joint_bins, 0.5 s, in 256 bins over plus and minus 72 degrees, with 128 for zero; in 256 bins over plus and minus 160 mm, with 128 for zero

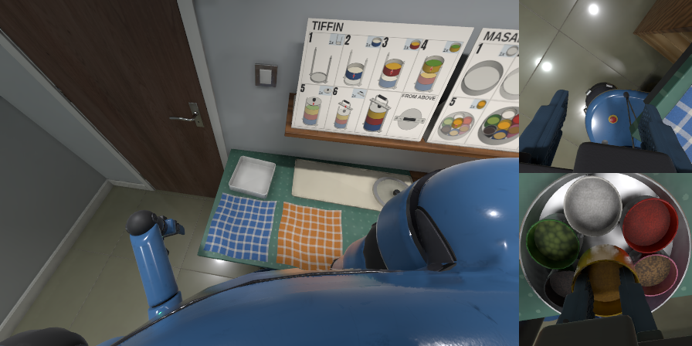R joints 92 4 107 0 -111 -66, 70 -588 102, 0 0 -100, -43 -90 0, 27. L joints 8 -9 121 1 -104 -8, 398 255 105, 15 0 -99, 0 -100 0, 70. Torso joints 719. Base. Camera 98 -20 852, 53 -16 -83, -28 -96 0

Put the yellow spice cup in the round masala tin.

128 126 121 128 137 128 82 128 128 128 128 128 128 190 128 128 128 128
